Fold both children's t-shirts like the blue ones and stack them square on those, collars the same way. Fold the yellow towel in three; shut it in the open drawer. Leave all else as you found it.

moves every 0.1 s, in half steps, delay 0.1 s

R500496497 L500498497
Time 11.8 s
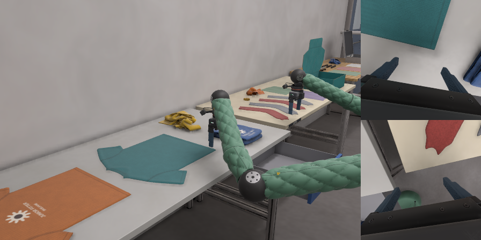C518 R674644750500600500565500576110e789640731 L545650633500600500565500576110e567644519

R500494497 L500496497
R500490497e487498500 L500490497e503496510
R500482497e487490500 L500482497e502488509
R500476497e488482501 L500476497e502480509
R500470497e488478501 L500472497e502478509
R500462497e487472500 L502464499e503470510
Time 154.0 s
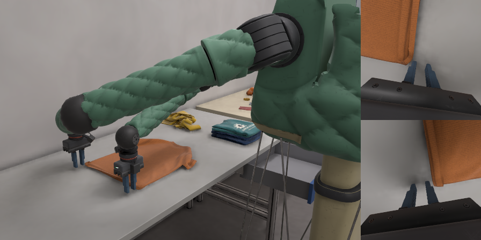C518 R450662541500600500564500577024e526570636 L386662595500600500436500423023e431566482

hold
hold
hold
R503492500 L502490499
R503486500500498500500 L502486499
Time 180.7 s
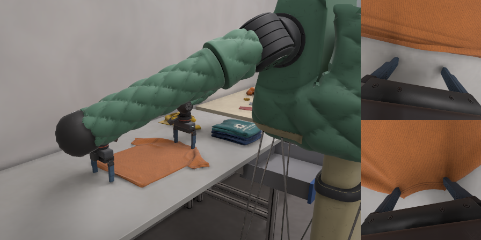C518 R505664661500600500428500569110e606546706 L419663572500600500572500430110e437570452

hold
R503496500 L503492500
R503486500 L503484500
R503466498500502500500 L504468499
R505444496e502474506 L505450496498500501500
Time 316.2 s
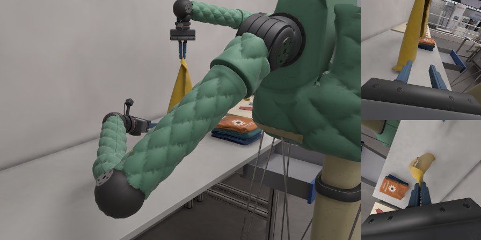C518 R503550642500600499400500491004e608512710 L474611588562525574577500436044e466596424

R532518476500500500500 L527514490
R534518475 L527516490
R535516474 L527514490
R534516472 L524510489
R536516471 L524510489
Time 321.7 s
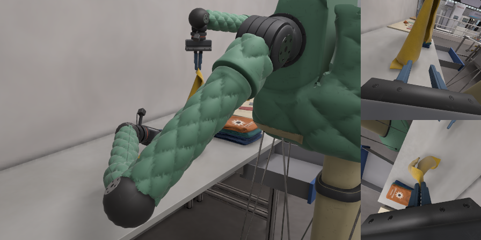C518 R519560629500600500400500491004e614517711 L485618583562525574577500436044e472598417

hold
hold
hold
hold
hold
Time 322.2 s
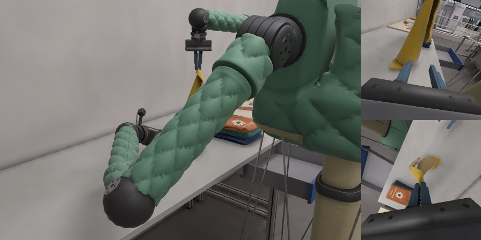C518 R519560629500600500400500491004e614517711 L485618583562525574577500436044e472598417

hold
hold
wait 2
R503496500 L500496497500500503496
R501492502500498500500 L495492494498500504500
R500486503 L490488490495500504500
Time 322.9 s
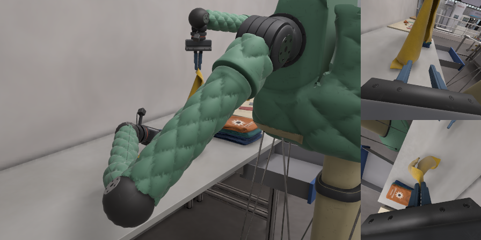C518 R519559629500600500400500491004e614517711 L485618582562526574577500436044e472598417

R498482504501496502500 L484486485494500505500e479476498
R496476505501494502500 L476482478493500508500e475464493
R495470506500494500500 L468478474490500510500
R490464507500492500500 L460474470487500510500
R484460509500492500500 L452472466486500511500
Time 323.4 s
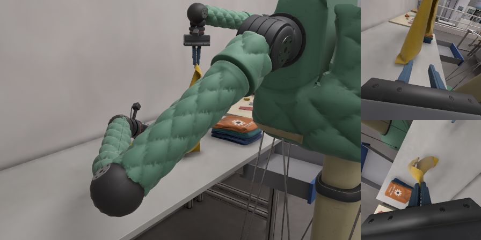C518 R517554630499600500401499487004e613514711 L477614577560536572577500436040e467588413

R481458511500490500500 L449470465485500513500
R480458510500490500500 L446468468483500515500
R478458511500490500500 L445468469482500516500
R478460511500490500500 L445470473482500516500
R476464511501490502500 L446472478483500515500
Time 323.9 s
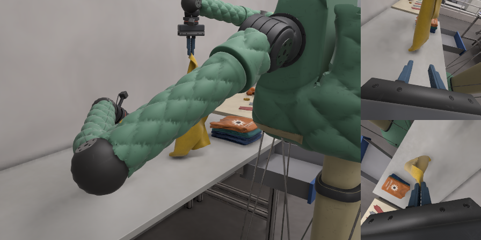C518 R510543633500600500402500478004e609510710 L462606568554554565577500436040e460572408

R473466510501490502500 L450476482483500515500
R471470511500490500500e472488493 L452478488483500515500
R472474513500490500500e471488491 L454478494482500513500
R471476511500490500500e472492493 L460482503481500514500
R468480511501490502500 L466484508482500516500
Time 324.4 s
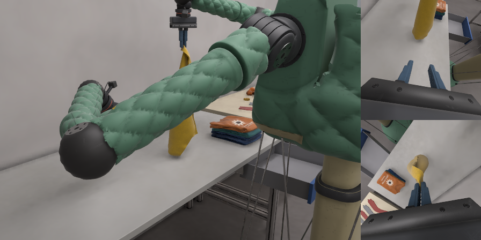C518 R501535636500600500405500470004e603505708 L447601564546570555577500436040e454564410

R470486513501488502500 L468486514483500515500
R470486513500486500500 L471488519483500515500
R466488511500486500500 L471490524483500515500
R463488510500484500500 L466488525483500515500
R460490510501484502500 L466490525485500513500
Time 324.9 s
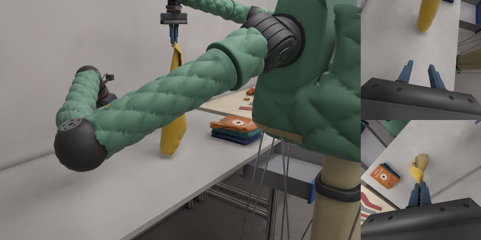C518 R491532639500600500409500458004e596504706 L438598569535583542577500436040e448566422

R457490509501484502500e459496485 L465488526485500513500
R456490510500484500500e464478485 L461490529483500515500e469504570
R453488510500484500500e465468483 L459488533483500515500
R453488510501484502500e461474481 L458490534485500513500
R449490508500484503500 L455490533485500513500
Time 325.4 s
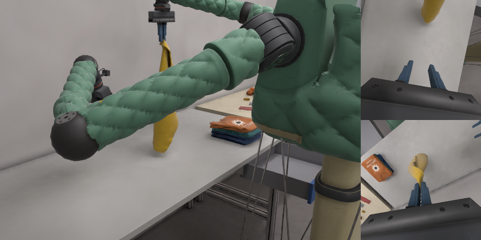C518 R477530642500600500416501445004e587499702 L426596577525593529576500436040e440566437

R446492508500484503500 L453490534483500515500
R446492508500484500500 L453492537483500515500
R444492509500484500500 L451492538483500515500
R443492507501484502500 L449492538485500513500
R443494507501486502500e446500470 L450492540485500513500
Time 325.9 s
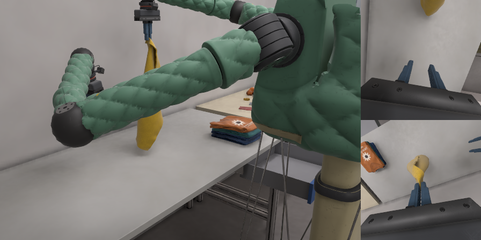C518 R461529645500600500426500433004e576497697 L412595587513598514576500435040e434565456

R448494506501488502500 L455492536486500515500
R454492504501488502500 L461494531490500513500
R462494506501488502500 L466494525490500510500
R471496504500492503500 L474494522492500509500
R477496502498494501500 L479494518495500506500
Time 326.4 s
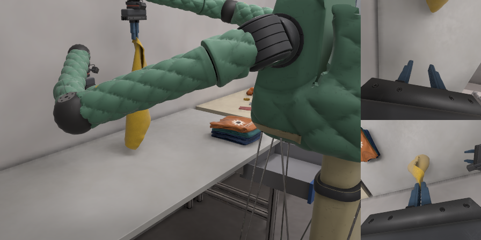C518 R447528647500600501434500425004e565496691 L399594596502600503576500435040e430562472

R487496502500494500500 L487496512496500505500
R493496500 L493498508
R499496498 L500496503
hold
hold
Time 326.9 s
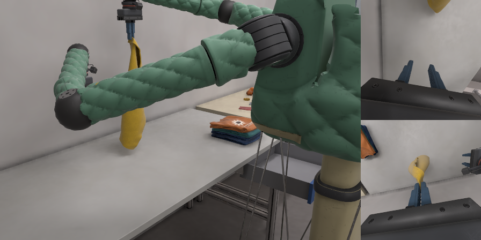C518 R443528647500600500436500423004e561497688 L396594599500600500576500435040e430561477

hold
R504496502
hold
hold
hold
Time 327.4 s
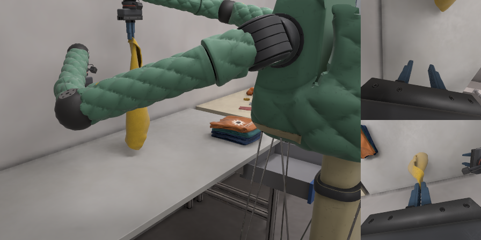C518 R443528647500600500436500423004e562497688 L396594599500600500576501435040e429561477

hold
hold
hold
hold
hold
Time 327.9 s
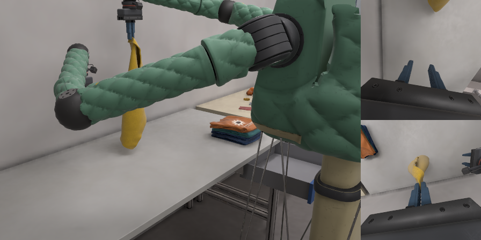C518 R443528647500600500436500423004e562496688 L396594599500600501576501435040e429561477

hold
hold
hold
hold
hold
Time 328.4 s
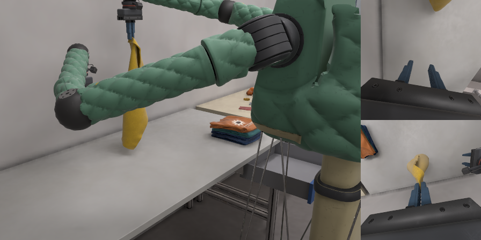C518 R443528647500600500436500423004e562496688 L396594599500600500576501435040e430561477

hold
hold
hold
hold
hold
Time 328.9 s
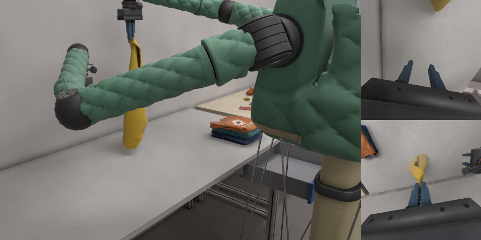C518 R443528647500600500436500423004e562496688 L396594599500600501576501435040e430561477

hold
hold
hold
hold
hold
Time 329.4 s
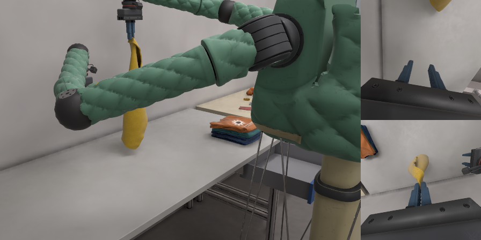C518 R443528647500600500436500423004e562496688 L396594599500600501576501435040e430561477

hold
hold
hold
hold
hold
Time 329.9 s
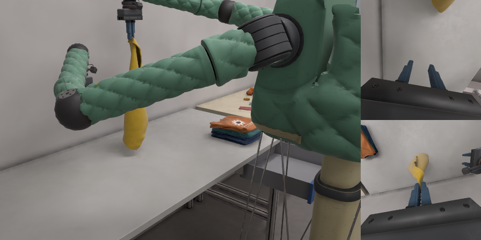C518 R443528647500600500436500423004e562496688 L396594599500600501576501435040e430561477

hold
hold
hold
R504500499
R506502498
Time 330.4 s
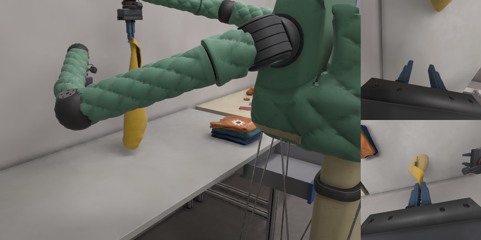C518 R443528647500600500436500423004e562496688 L396594599500600501576501435040e430561477

R509506496
R511512494 L501496502
R514518492
R517522490e494516499 L502498503498498501500
R519528489e498518501
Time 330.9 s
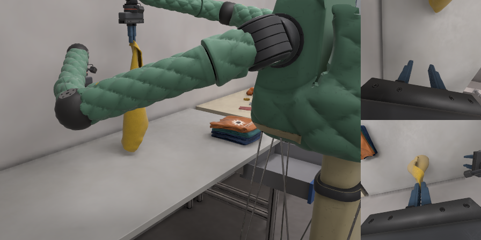C518 R445532645500600501436500423004e562499689 L396594599500600500576501435040e429561478

R522532486 L502498503500500500500
R524538482 L502500503
R526538478499500498500 L501500504
R529538479 L501500504
R529536481498502501500 L501500504
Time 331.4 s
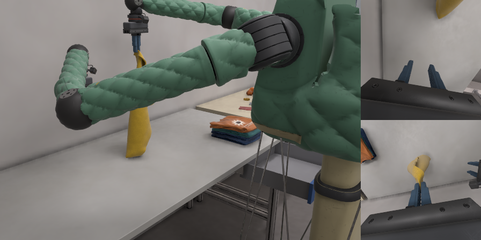C518 R450543641500600500435500424004e565503692 L395595600500600500577500436040e430561479

R532538479498506501500 L503502508
R533536478500508500500e502522503 L504502509
R533536478499506498500 L506504511
R533534478499506498500 L505506514
R533534478500508500500 L506508515
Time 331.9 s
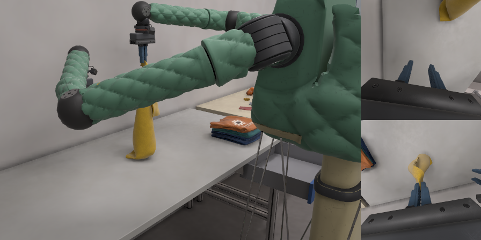C518 R459554635500600500431500427004e569509695 L395597602500600500577500436040e430562481

R535532477500508500500 L507508517
R537534475500508500500 L509508518
R537534475500508500500 L511508519
R538534477500508500500 L513510518
R536534478500508500500e505520504 L513510518
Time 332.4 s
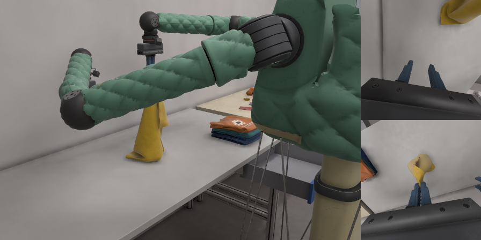C518 R467564628500600500426500433004e573515697 L397600607500600500577500436040e430564485

R535536477500510500500 L516510518
R535534477498514501500 L517512517
R535536477497518500500 L519514519
R536534478499522498500 L521512522
R536536478500522500500 L523514525
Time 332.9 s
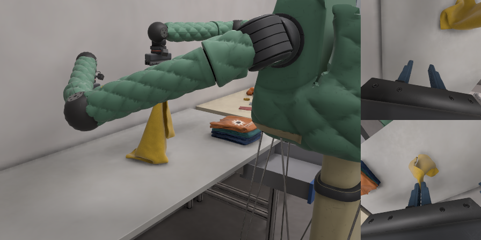C518 R476575622500600499418500443004e576520699 L401605612500600500577500436040e431566489

R536534478500520500500 L526514525
R537536475500522500500 L529516526
R535534477500522500500 L529514529e507506540
R535536477500520500500 L531516532
R537536475500520500500 L534518532
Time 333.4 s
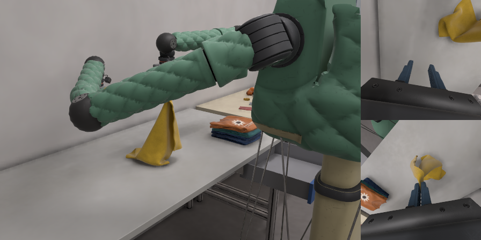C518 R485585616500600500408500462004e579527700 L407610620500600500577500436040e433569495

R538536477500522500500e504526499 L535520531
R536534478500522500500e504522499 L538518534
R533532478500520500500 L537518533
R533530481500518500500 L534518532
R530526483499514498500 L530516527
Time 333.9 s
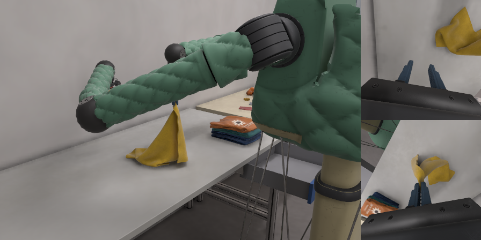C518 R494596610500600500402500480004e581533700 L416616629499600500577500436040e435572503

R522520486500512500500 L527512523
R519516489500512500500 L523508518
R517512490500510500500 L520506513
R511508492 L513504508
R506504495500502500500 L508502504
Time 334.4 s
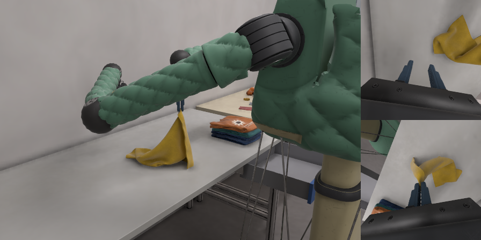C518 R500601606500600500400500490004e583537700 L422619634499600500577500436040e437575508

R503500498500502500500
hold
L503496500
hold
hold
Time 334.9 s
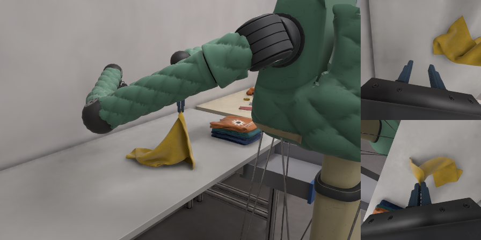C518 R500602606500600500400500491004e583538700 L423620635499600500577500436040e438576509

hold
hold
hold
hold
R502498499
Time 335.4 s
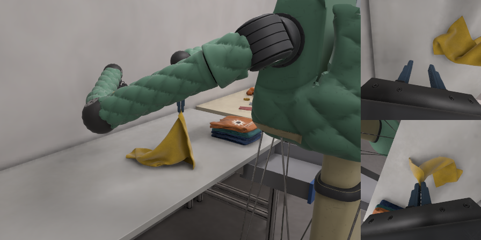C518 R500602606500600500400500491004e583538700 L423620635499600500577500436040e438576509

hold
R503498498
hold
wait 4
L516498501500504500500
L532500503500508500500
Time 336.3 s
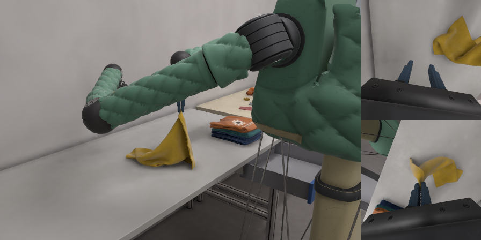C518 R500602606500600500400500491004e583538700 L423620635499600500576500435040e438576509

L555506507500516500500
L574514510499524498500
L583520511499530498500
L583524511500530500500
L580532508500530500500
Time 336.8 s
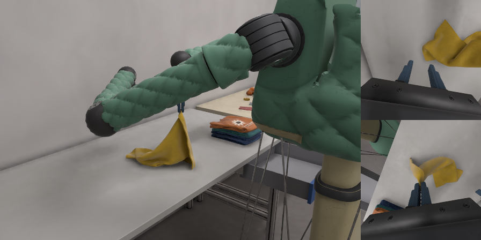C518 R500602606500600500400500491004e583538700 L440624637500600500561500421040e440579511

L578536507500530500500
L575538507500530500500
L568540504500528500500
L566552501500526500500e517520517
L558558502502522499500
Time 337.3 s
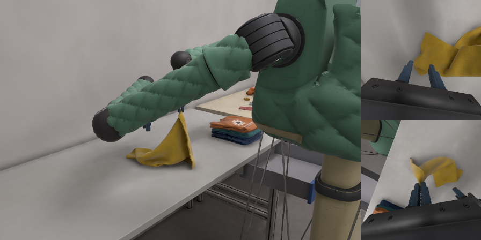C518 R500602606500600500400500491004e582538700 L461636639500600499537500407040e444585514

L553562501502520499500
L550562500500520500500
L534546499500516500500
L519528499500510500500
L509510498
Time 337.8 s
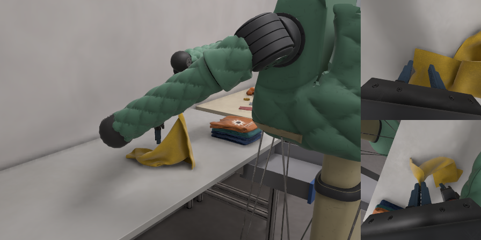C518 R500602606500600500400500491004e582538700 L472651640500600500520500402040e448591516

hold
hold
L502498499
hold
hold
L500498497
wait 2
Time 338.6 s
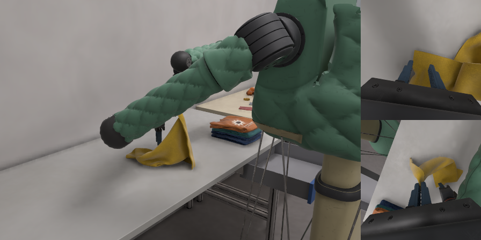C518 R500602606500600500400500491004e583538700 L473653640500600500519500402040e449592516

hold
L504534502
L505564504502500499500
L506550501
L502514499
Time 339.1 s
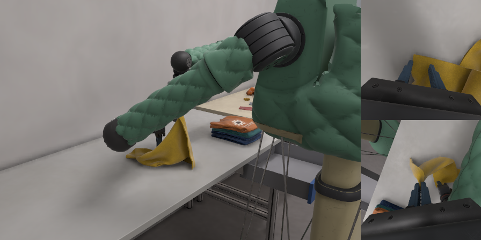C518 R500602606500600500400500491004e583538700 L474662641501600500519500402040e451594516

hold
hold
hold
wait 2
L500494500
hold
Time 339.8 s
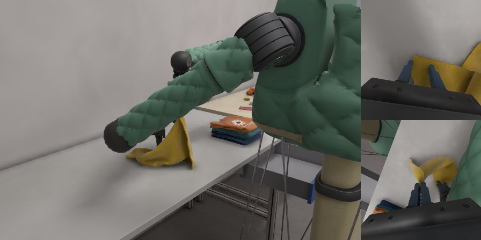C518 R500602606500600500400500491004e583538700 L474662641501600500519500402040e452595516

L500496497
hold
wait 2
L502498499
L502500499
L502502499
